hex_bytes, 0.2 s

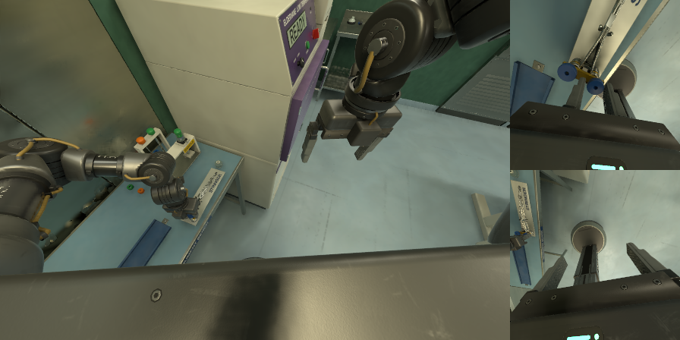R 168 286 229, 0 100 0, 100 0 6, 110. L -258 667 228, 0 100 0, 100 0 -9, 35. Camera 1623, 0 83 55, 100 0 0

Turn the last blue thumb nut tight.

8008008008008008000008018037F77FE7FF798AF5
